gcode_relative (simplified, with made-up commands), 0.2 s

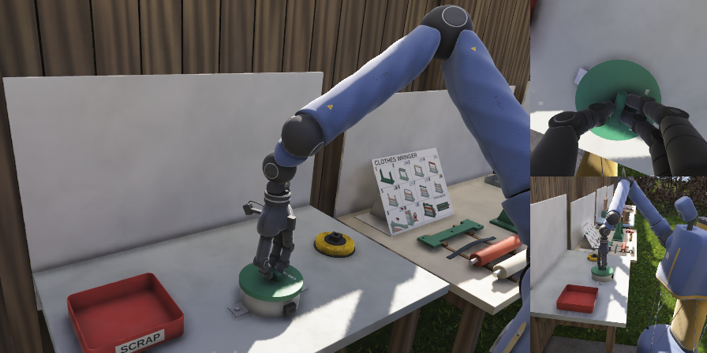R 646 -73 87, 0 0 -100, 6 -100 0, 11, tips 0 -18 176, 15 20 178, -15 12 178. Base. Camera 173 678 652, 53 -78 -35, -81 -58 6

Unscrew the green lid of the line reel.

G91 G1 X0.3 Y-0.4 Z0.4 A-0.3 B-0.3 C20.8 S0.0
